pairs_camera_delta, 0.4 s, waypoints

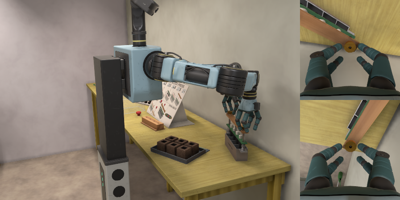R 433 121 1280, 3 97 24, 85 -15 51, 35, tips 19 -26 131, 19 26 131, -19 25 131, -19 -25 131. L 440 56 1540, 4 97 24, -49 -19 85, 36, tips 19 26 131, 19 -26 131, -19 -25 131, -19 26 131. Base. Camera 622, -4 -97 -24

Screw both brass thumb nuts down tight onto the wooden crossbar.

R: position x=+0 y=+0 z=+0 rotation rx=-0.2 ry=+0.9 rz=-0.2 grip=-14 thumb thumb_x=+0 thumb_y=+8 thumb_z=+0 index index_x=+0 index_y=-7 index_z=+0 middle middle_x=+0 middle_y=-7 middle_z=+0 ring ring_x=+0 ring_y=+5 ring_z=+1 | L: position x=+0 y=+0 z=+1 rotation rx=-0.2 ry=+1.0 rz=+0.5 grip=-12 thumb thumb_x=+0 thumb_y=-7 thumb_z=+0 index index_x=+0 index_y=+6 index_z=+0 middle middle_x=+0 middle_y=+5 middle_z=+0 ring ring_x=+0 ring_y=-7 ring_z=+0 | base forward=+0 left=+0 turn_left=+0.0
